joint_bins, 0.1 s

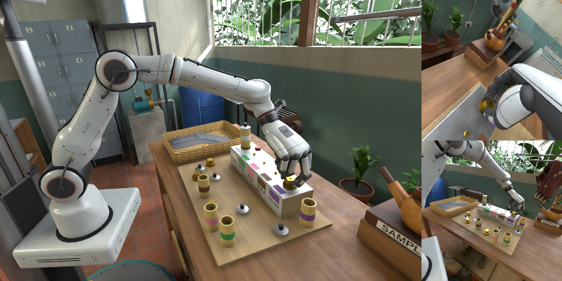R joints -14 30 82 -60 70 69, 747 58 132, 2 1 -100, 57 -82 0, 22, tips 18 44 175, 34 86 178, 9 88 178, -14 61 79, -31 60 72. Torso joints 434. Base. Camera 518 -566 568, -3 91 -42, 100 0 -7

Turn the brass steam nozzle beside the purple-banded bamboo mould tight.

127 140 108 120 160 136 13 128 128 128 128 128 128 128 128 128 128 128 128 128 128 128 128 128 128 128
